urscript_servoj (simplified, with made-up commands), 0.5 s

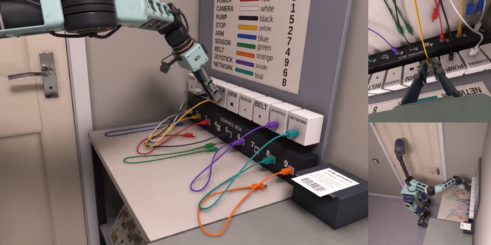R joints 30 82 83 80 -110 63 58, 772 97 160, 58 1 -82, 0 100 0, 17. Torso joints 395. Base. Camera 249 -744 405, 42 84 -33, 90 -44 1
servoj([0.5173, 1.4317, 1.4519, 1.3956, -1.9232, 1.1010, 1.0081])
rq_move(224)
set_torso([0.395])
set_base([0.000, 0.000, 0.0000])

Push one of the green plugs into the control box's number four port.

servoj([0.5354, 1.4054, 1.4572, 1.4407, -1.9088, 1.1215, 1.0170])
rq_move(222)
